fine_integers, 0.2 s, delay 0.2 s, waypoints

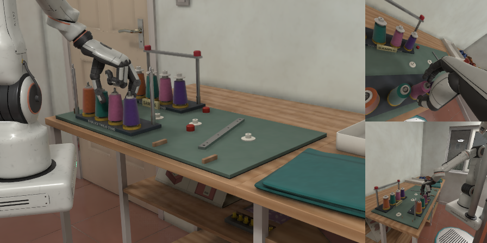R 309 365 113, 1 -1 -100, 100 -8 1, 58, tips 21 26 177, 34 106 178, 8 105 178, -14 58 88, -31 56 81. Base. Camera 281 -1173 466, 15 95 -28, 99 -17 -3
30928,36503,11326,22952,21262,34,5797,2086,2649,17657,3371,10621,17788,846,10530,17770,-1393,5751,8804,-3055,5609,8063,0,0,0

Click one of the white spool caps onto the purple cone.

30928,36512,13054,23105,21291,63,5832,2109,2579,17658,3367,10654,17779,841,10538,17766,-1394,5757,9113,-2994,5574,8331,-30,0,0
